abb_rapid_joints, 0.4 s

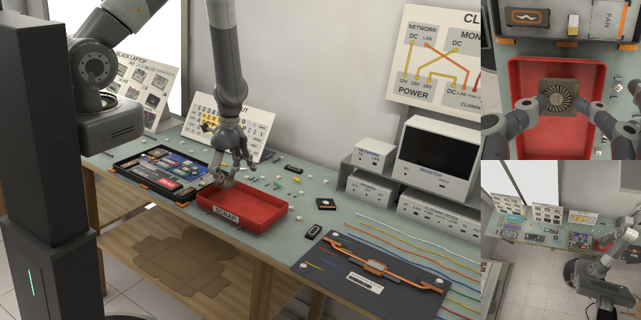R joints 21 42 -1 128 4 12 -30, 424 -151 99, 0 0 -100, 100 -3 0, 33, tips 0 -29 176, 30 96 176, 0 27 178, -30 105 172. Torso joints 909. Base. Camera -566 -876 768, 74 50 -45, 59 -81 6
MoveAbsJ [21.3,42.0,-1.4,128.2,3.7,11.5,-29.7], vmax, fine, tool0;
g_MoveTo 32.7;
Set_thumb [0.0,-29.1,175.5];
Set_index [30.3,95.6,175.7];
Set_middle [0.0,26.9,178.0];
Set_ring [-30.3,105.4,172.0];
Set_torso [909.3];
Set_base [0.0,0.0,0.0];

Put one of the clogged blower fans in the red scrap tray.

MoveAbsJ [21.1,44.2,-1.4,127.5,4.2,9.9,-29.1], vmax, fine, tool0;
g_MoveTo 17.7;
Set_thumb [0.0,5.6,159.5];
Set_index [30.3,95.7,175.7];
Set_middle [0.0,-22.2,149.9];
Set_ring [-30.3,107.3,170.3];
